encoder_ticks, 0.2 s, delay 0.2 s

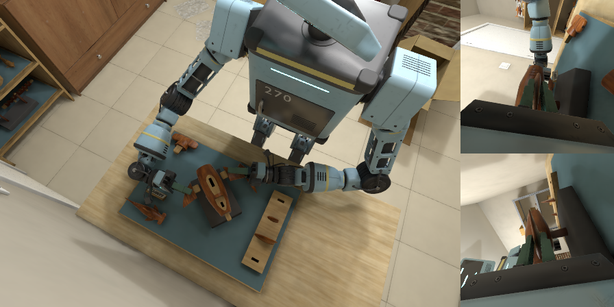R joints 42 30 -31 55 -47 91 -10, 467 -193 127, -10 99 4, -6 4 -100, 15. L joints 25 25 -66 107 -145 -4 -104, 326 -98 129, 42 -91 6, 5 -4 -100, 14. Torso joints 506. Base. Camera 625 60 1030, -37 -20 -91, -48 88 0
2529,2391,1692,2679,1517,3085,1936,15,2330,2330,1298,3261,398,2005,866,14,506,0,0,2048

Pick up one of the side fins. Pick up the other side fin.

2513,2399,1694,2711,1519,3070,1943,0,2322,2315,1314,3252,394,2017,859,0,506,0,0,2048
